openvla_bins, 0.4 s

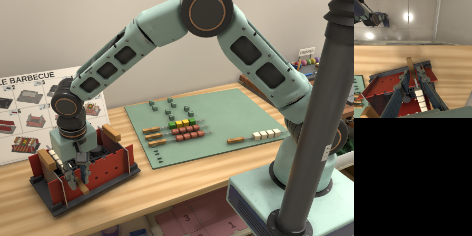R -273 169 868, -13 76 63, -75 34 -57, 23. Base. Camera 1575, 1 -85 -53

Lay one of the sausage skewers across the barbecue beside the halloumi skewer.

128 112 118 128 128 128 43 128 128 128
